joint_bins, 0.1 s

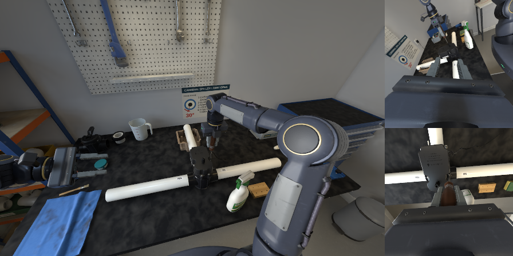R joints -4 24 7 80 -23 80 -165, 500 -222 285, 1 0 -100, -1 -100 0, 27. L joints 56 10 35 100 46 87 36, 404 210 374, 14 -94 -30, -88 3 -48, 42. Torso joints 577. Base. Camera 57 -19 745, 78 -18 -61, -23 -97 0

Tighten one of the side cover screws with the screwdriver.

128 128 128 130 128 126 128 0 128 128 128 128 128 128 128 98 128 128 128 128
